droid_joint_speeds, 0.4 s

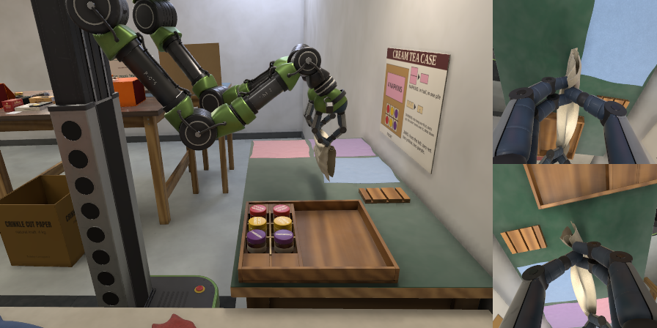R joints -10 28 97 -11 -86 -167, 655 -145 188, -1 -1 -100, -99 11 1, 0, tips 0 2 139, 12 5 142, -12 5 142. L joints -22 32 89 -17 -85 -158, 657 22 188, 0 0 -100, 100 8 0, 0, tips 0 -5 137, 12 -14 143, -12 -8 140. Torso joints 670. Base. Camera 481 -1097 487, -7 93 -35, 100 5 -5

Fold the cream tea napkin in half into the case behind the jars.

[0.03, 0.21, -0.36, 0.02, 0.15, 0.01, 1.00, 0.000, 0.000, 0.000, 0.000, 0.000, 0.000, 0.000, 0.000, 0.000, 0.05, 0.22, -0.38, 0.03, 0.17, 0.00, 1.00, 0.000, 0.000, 0.000, 0.000, 0.000, 0.000, 0.000, 0.001, -0.003, 0.000, 0.000, 0.000, 0.000]
